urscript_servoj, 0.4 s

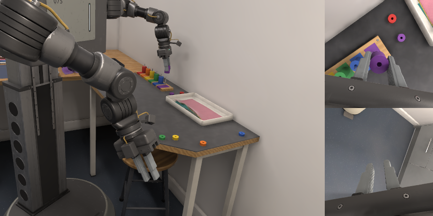R joints 93 24 -123 101 -45 -33 65, 609 -178 92, 52 5 -85, 84 10 53, 21. L joints 96 127 -104 111 -68 -6 87, 160 679 131, 25 6 -97, 25 -97 0, 31. Torso joints 743. Base. Camera 918 -718 563, -44 81 -40, 85 52 10
servoj([1.6163, 0.4237, -2.1445, 1.7643, -0.7921, -0.5737, 1.1261]) # right
rq_move(207) # right
servoj([1.6837, 2.2080, -1.8160, 1.9394, -1.1893, -0.1074, 1.5233]) # left
rq_move(183) # left
set_torso([0.743])
set_base([0.000, 0.000, 0.0000])

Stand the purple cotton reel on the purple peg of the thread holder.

servoj([1.6132, 0.4228, -2.1456, 1.7622, -0.7895, -0.5749, 1.1243]) # right
servoj([1.6813, 2.2254, -1.8204, 1.9160, -1.1747, -0.1046, 1.4873]) # left
rq_move(206) # left
set_base([0.000, 0.000, 0.0002])
